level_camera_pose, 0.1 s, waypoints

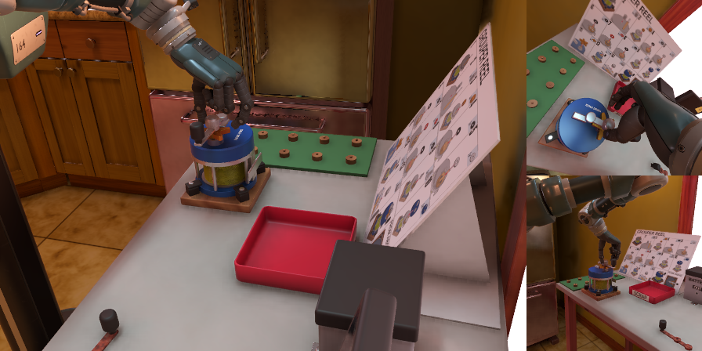R -90 388 830, -1 100 0, 93 1 -36, 46, tips 10 9 125, 24 70 126, 7 71 125, -10 40 66, -21 39 60. Base. Camera 554, -3 52 85, 100 6 0
R477597458499600500593501464046t500500500i500500500m500500500r500500500l500500500 B500500500

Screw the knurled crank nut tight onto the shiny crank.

R478597453501600500594499467031t519539491m500499500r500500499l501500499
